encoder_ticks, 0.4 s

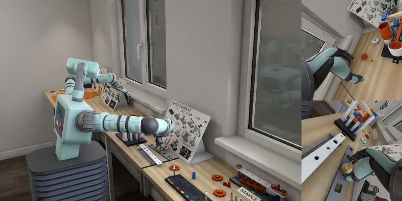R joints 85 69 -85 98 133 -49 -39, 524 -170 36, 0 0 -100, 15 99 0, 45, tips 12 11 104, 18 68 106, 3 68 105. L joints 58 104 -35 111 124 -65 17, 501 351 218, 0 0 -100, -87 49 0, 57, tips 12 -5 105, 18 -74 105, 3 -74 105. Torso joints 168. Base. Camera -274 -1656 816, 43 86 -27, 89 -46 -3
3019,2831,1083,3158,3559,1485,1610,45,12,11,104,18,68,106,3,68,105,2706,3227,1647,3314,3458,1312,2241,57,12,-5,105,18,-74,105,3,-74,105,168,0,0,2048

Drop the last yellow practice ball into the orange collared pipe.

3009,2825,1083,3153,3552,1493,1604,45,13,10,104,18,68,106,3,68,105,2705,3227,1646,3314,3458,1312,2241,57,13,-4,105,18,-74,105,3,-74,105,168,0,0,2048
